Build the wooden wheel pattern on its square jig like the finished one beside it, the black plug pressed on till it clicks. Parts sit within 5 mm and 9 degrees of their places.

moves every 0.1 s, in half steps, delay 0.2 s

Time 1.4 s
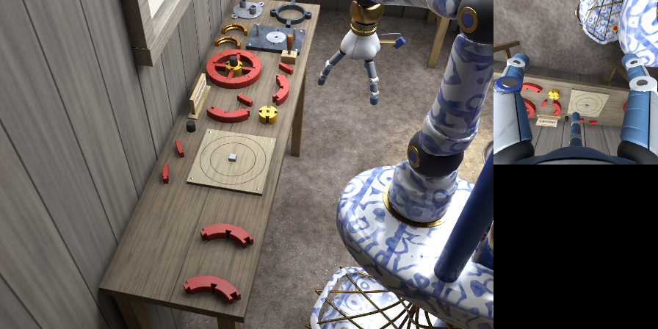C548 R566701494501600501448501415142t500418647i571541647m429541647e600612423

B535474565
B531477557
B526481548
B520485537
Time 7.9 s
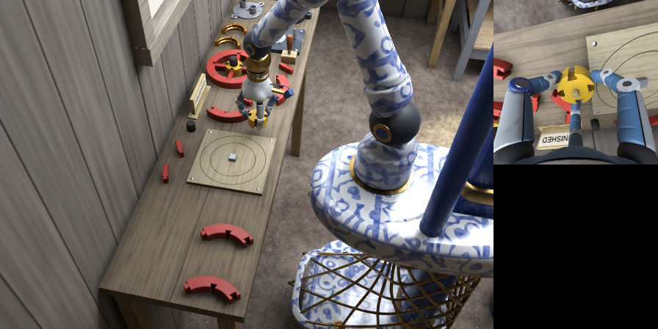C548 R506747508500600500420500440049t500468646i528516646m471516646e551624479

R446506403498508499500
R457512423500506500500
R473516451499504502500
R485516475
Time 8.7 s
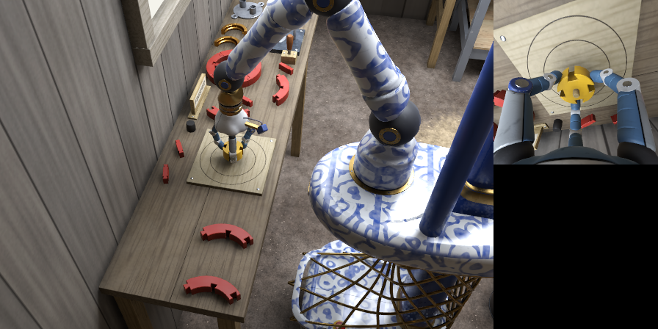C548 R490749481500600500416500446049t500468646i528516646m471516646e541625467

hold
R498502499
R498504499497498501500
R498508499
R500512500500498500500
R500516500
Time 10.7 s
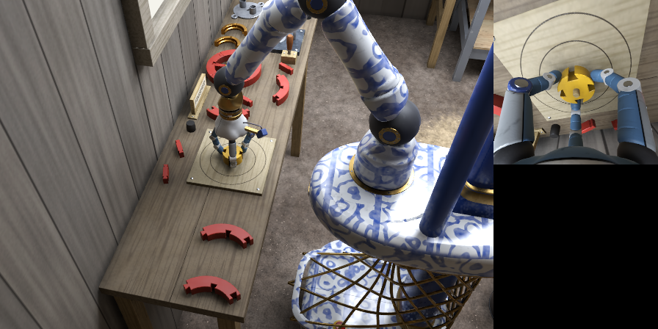C548 R490754481499600500416499445053t500467646i530517647m470517647e539627468

R500472500t500493500i505503500m495503500
R500476500
R500482500
hold
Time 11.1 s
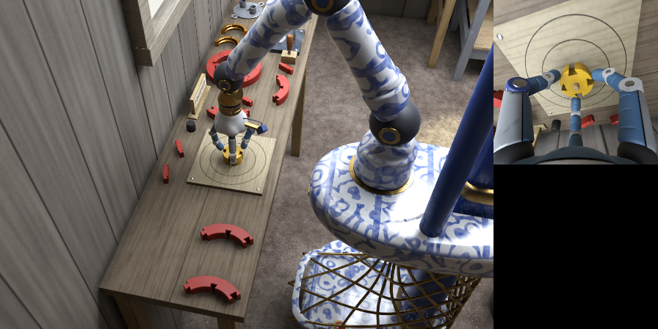C548 R490749481499600500416499445058t500464646i532518647m468519647e541625467

R500496500
hold
hold
hold
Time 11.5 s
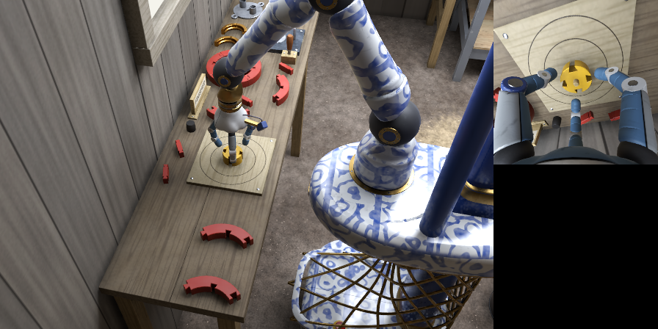C548 R490747481499600500416499445066t500459646i536520647m465521647e543624467

R488486497502508501500t500505500i495497500m505497500
R474472494502518501500t500511500i490494500m510494500
R445470486505536503500t500512500i489494500m510494500
R420476483507552504500t500512500i489494500m511494500
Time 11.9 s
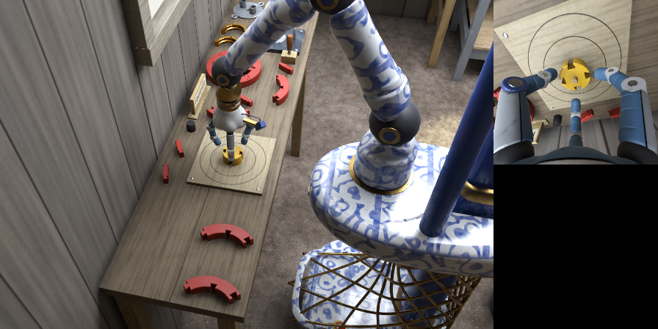C548 R488745481499600500414499449062t500461646i534519647m466520647e543624466

R401486479508564507500t500511500i489494500m510494500
R393496476508570510500t500511496i484491494m516491494
R391506475507572511500t500501500i498499500m502499500
R391516475506570513500t500502499i496498498m504498498
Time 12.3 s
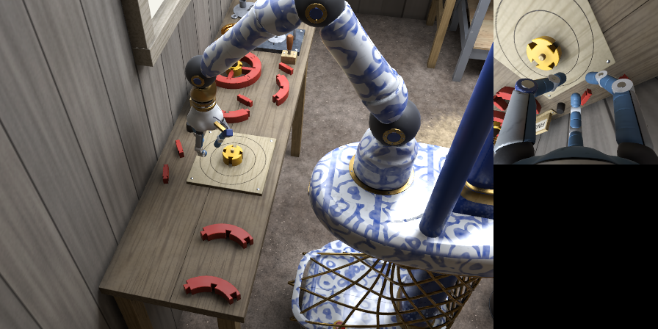C548 R470740477497600506401498486033t500476646i521512647m479512647e537627460

R406530479506562513500t500517493i480489488m519489488
R426538484505548512500t500499501i501500501m499500501
R457534491502530508500t500503500i496497499m504497499
R480526498t500491505i511507507m489507507
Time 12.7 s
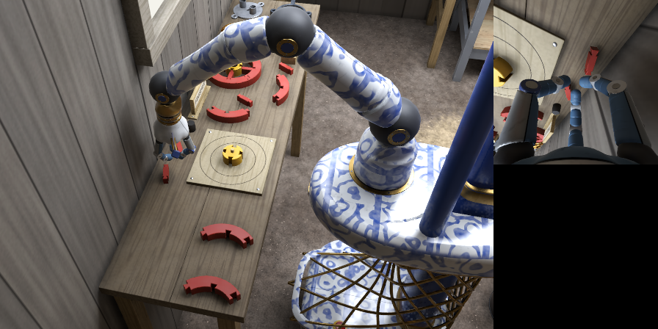C548 R449745473494599513406490533005t500487642i508505641m492505641e522638452

R495514501501504503500
Rm494504503
R502502501i503502501
hold
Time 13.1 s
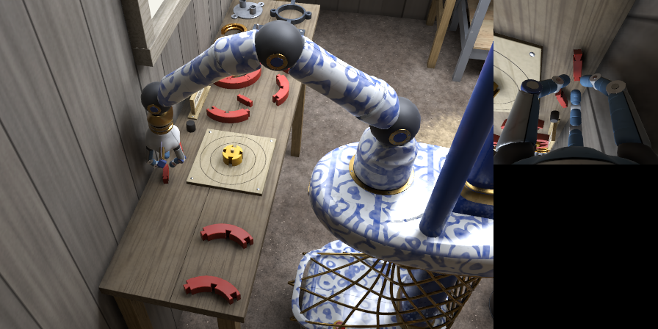C548 R445749472492599514410487542022t500481646i516509646m484509646e517644450

hold
hold
R497504501
R494510503
R492516505
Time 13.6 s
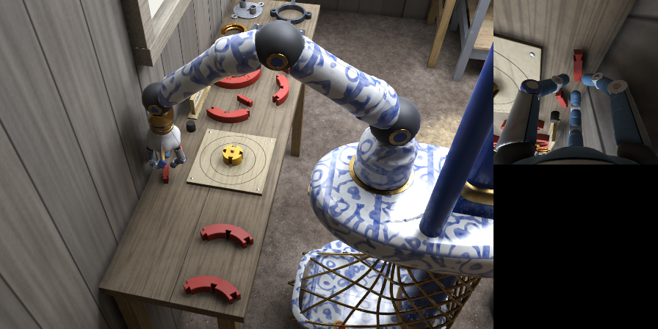C548 R445749472492599514410487542025t500480647i517510647m482510647e517644450

R495520504
R499522502
R500524500
R500520500
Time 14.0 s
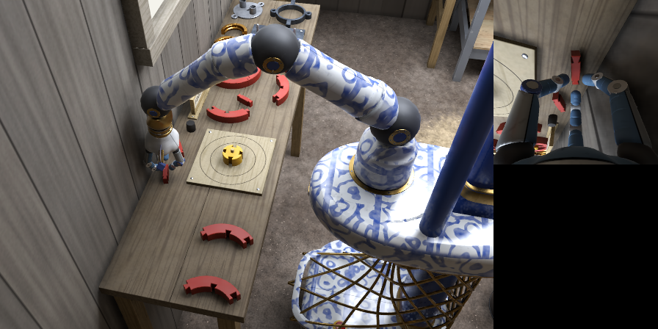C548 R444753473492599514410487542025t500480647i517510647m482510647e515647450

R499516502
hold
R500502500
hold
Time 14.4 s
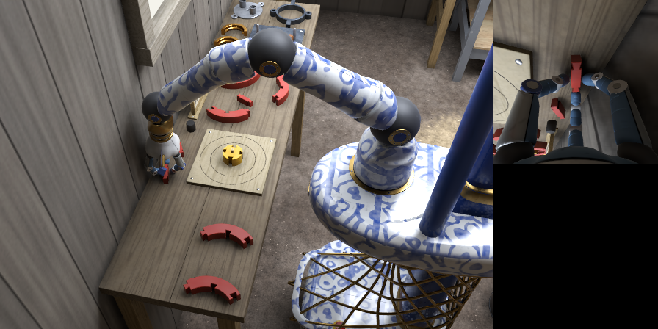C548 R444757473492599514410487542025t500480647i517510647m482510647e514649450

hold
Rt500505500i495497500m504497500
hold
Rt500505500m504497500
Rt500505500i495497500m505497500
Rt500500499i499499500m505498500
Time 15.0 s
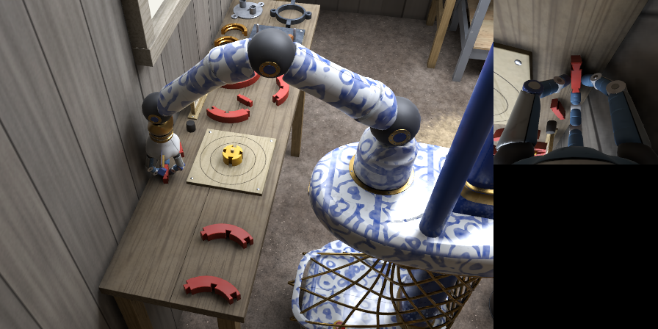C548 R444757473492599514410487542019t500483647i515509647m484509647e514649450

Rt500501499i498498498m502499499
Rt500505498i493495496m505497497
Rt500507497i491494495m505497496
R502490501500498500500i492495496
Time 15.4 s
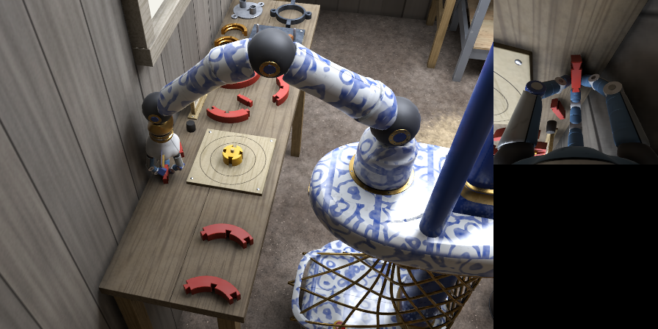C548 R444757473492599514410487542015t500484647i514508648m488507647e514649450

R506472501500494500500
R521454508499478497500i493494496
R539442516499452495500
R556444524497432494500
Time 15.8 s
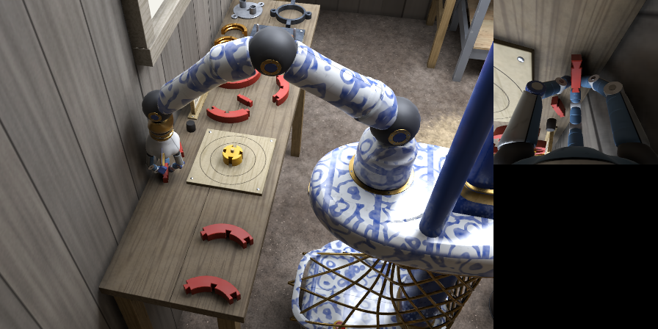C548 R444755473492599514409487540012t500486646i512508647m489506646e515647450

R565458527497420494500
R567474528497416494500
R569484529499414495500
R565494527498420496500i494493496
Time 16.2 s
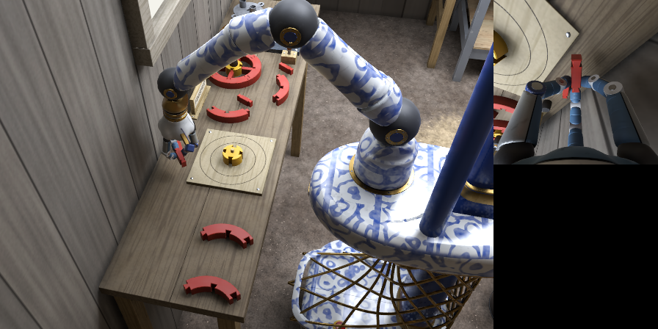C548 R455744477490599509401491497012t500486646i512508647m489506645e526635459

R557500525498428496500
R544506519498442499500
R531510514498460499500
R521510508498476499500
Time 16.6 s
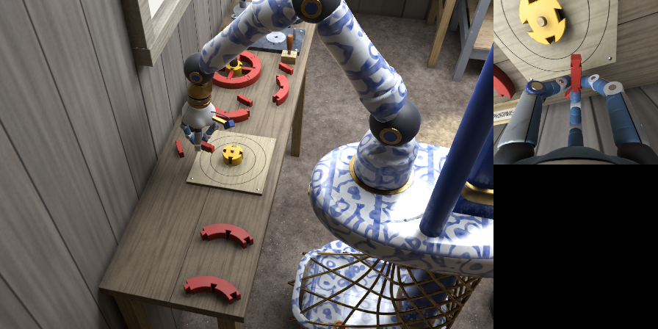C548 R468742483490599502419493442012t500485646i512508647m489506645e536629469

R511508504501486498500i494493496m503498499
R506506501
R502504501500498500500
hold
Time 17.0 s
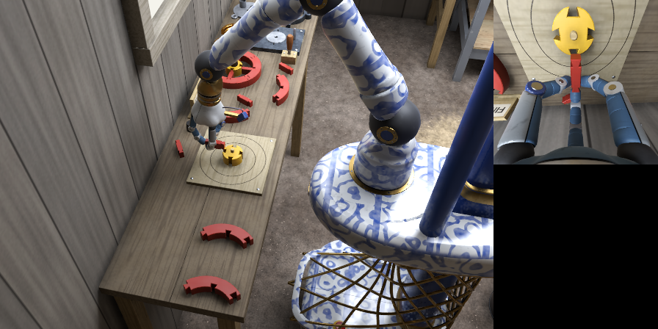C548 R473745485490600499433493426012t500485646i512508647m489506645e539628472

hold
hold
hold
R500504500501502498500
R498510499502504497500
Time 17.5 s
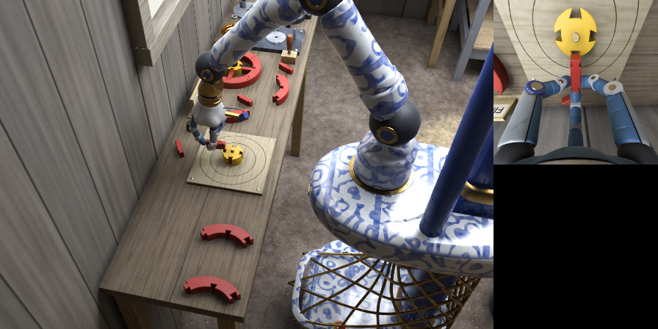C548 R474745485490600499434493425012t500485646i512508647m489506646e539629473

R497514501
R499514502501500498500
R502512501
R500508500i494492496m502499499
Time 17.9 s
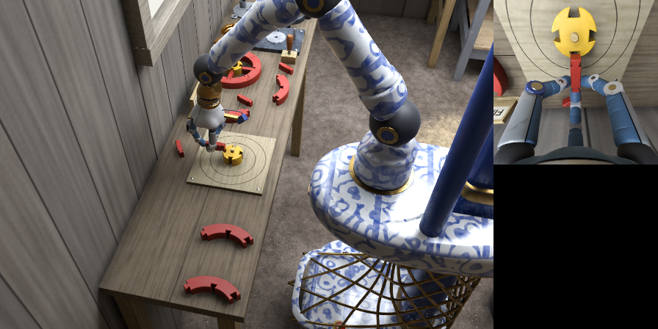C548 R473747485492600500432495427012t500485646i512508647m489506646e537630472

hold
hold
hold
Rt500505498i495495497m500499500
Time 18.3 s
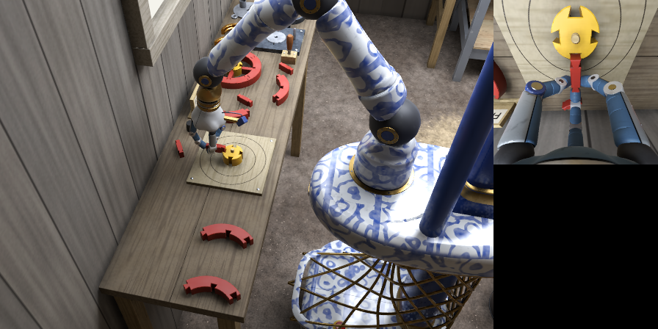C548 R473749485492600501432495426012t500485646i513507647m489506646e536631473

hold
hold
R500512500
R503522499500502500500
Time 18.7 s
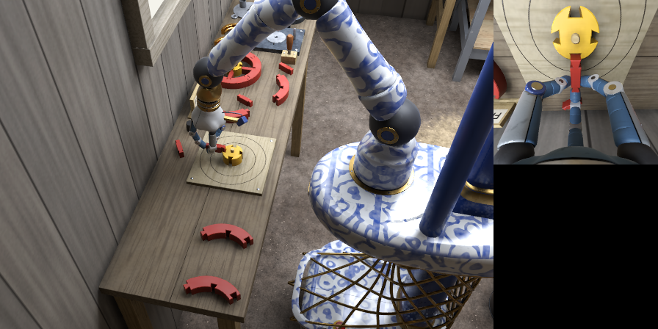C548 R473749485492600501432495426013t500485646i512508647m488506646e536630473

R503524499
R500520500501502503500
R500516500
R500510500
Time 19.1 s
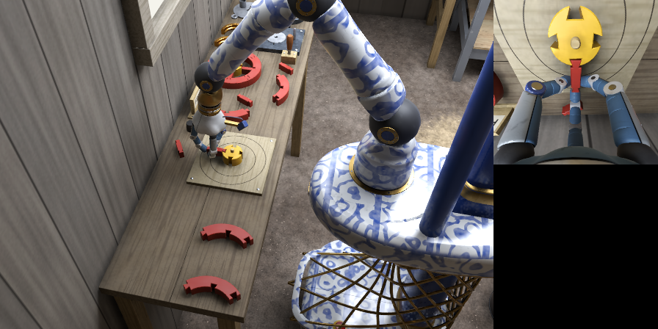C548 R474753485492600501432495427013t500485646i512508647m488506646e534632473

R500504500
R500502500
hold
hold
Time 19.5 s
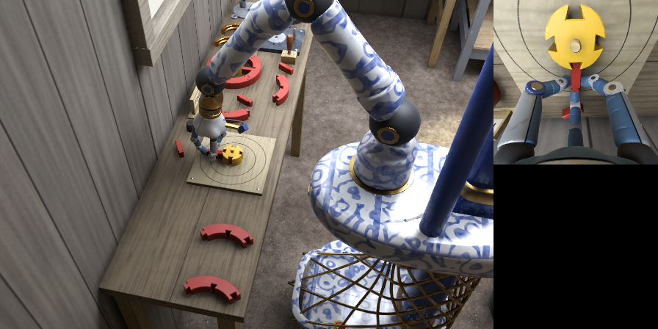C548 R474755485491600501431495427013t500485646i512508647m488506646e533633474

hold
R500500500t500503499i498497499m501500500
R500498500t500501500i499500500m501500500
Rt500499500i501500500m499500500
R500494500t500498500i502501500m498501500
R496482502500504500500t500497500m497501500
R490468506499512502500t500497500i503501500m497502500
R475464511498532503500t500497500i504502500m496502500
R461470519496550507500m497502500
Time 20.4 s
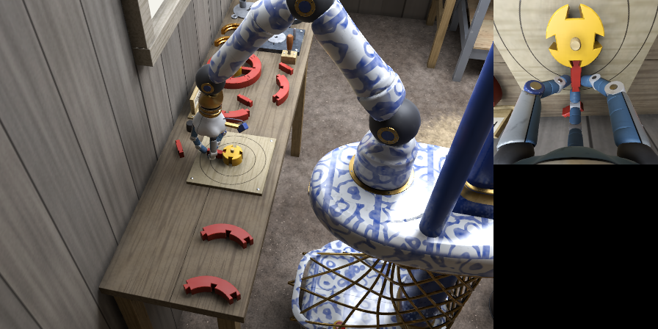C548 R473753485491600501431495428017t500483647i514509647m486507646e534632473

R452480523495560509500i502501500m498502500
R450488526497562510500m499502500
R451492524496562511500
R452498523494560510500
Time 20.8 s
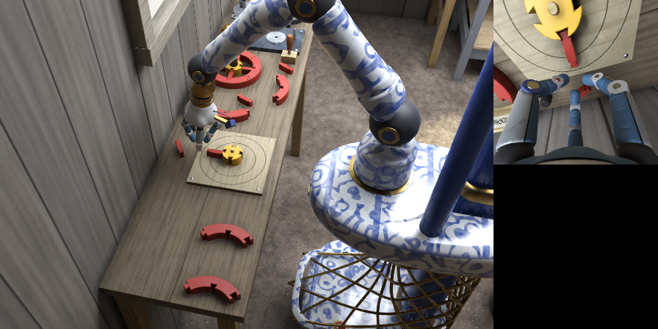C548 R466747489487599502412490454024t500480647i518511647m483509646e533632471

R451504524491560511500
R455510522491558511500
R467512517495542509500
R481512509497524505500
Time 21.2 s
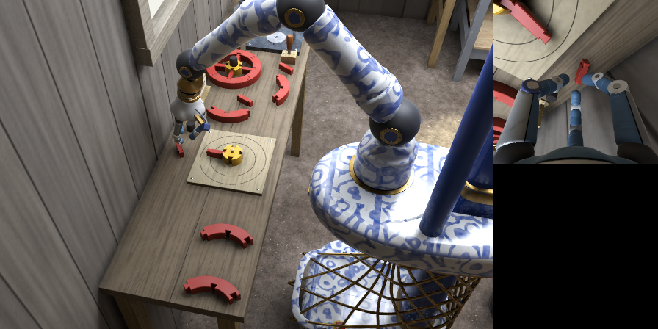C548 R455746494482598504402482497025t500480647i518511647m483510646e528636470

R492510505500510504500
hold
R501500498500500500500
hold
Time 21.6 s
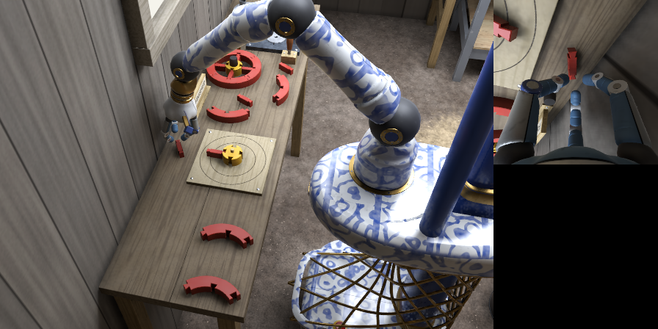C548 R450749497478597506405477519025t500480647i518511647m483510646e524639469

hold
hold
R502510501
R503522499
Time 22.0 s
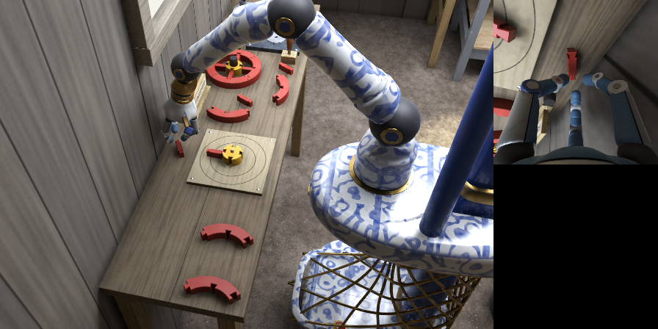C548 R450749496478597506405477519025t500480647i518511647m483510646e524639469

R501530498
R500530500
R500524500
R500516500
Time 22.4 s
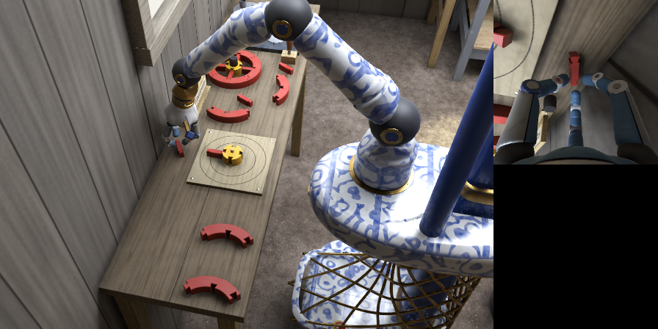C548 R450754496478597506404478519025t500480647i518511647m483510646e523641470

hold
R500502500
hold
hold
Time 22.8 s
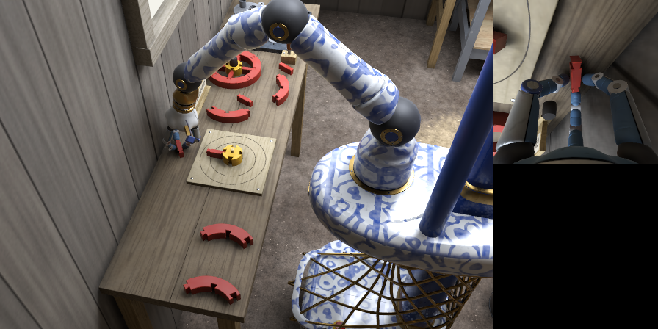C548 R450757496478597506405477519025t500480647i518511647m483510646e522643470

Rt500505500i495497500m504498500
hold
Rt500506499i495496499m504498500
Rt500506500i495496499m504497500
Rt500502499i497498498m502499499
Rt500504498i493496497m506497497
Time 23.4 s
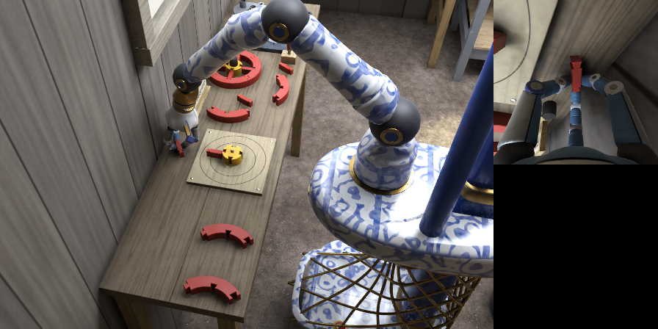C548 R450757496478597506405477519017t500484647i514509647m485509647e521643470

R504490500500502500500t500505497i492495496m506496496
R507472500500504500500t500506497m506496497
R523454500498508499500m505497498
R548444501498516496500
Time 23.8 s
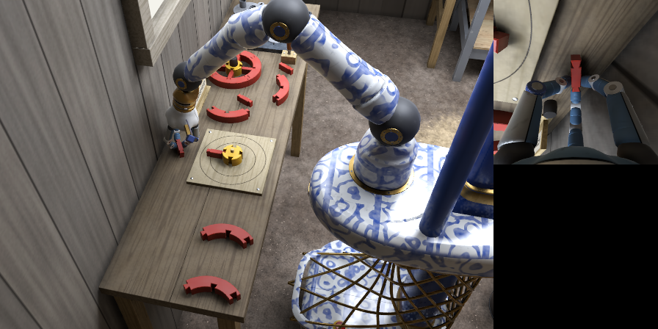C548 R451755496478597506405477520013t500485647i512508647m488507646e522642470

R574446504497526494500t500506497i493494496
R589456503497532494500
R597470504498534492500m504498498
R602482504498534492500t500506498i493493496
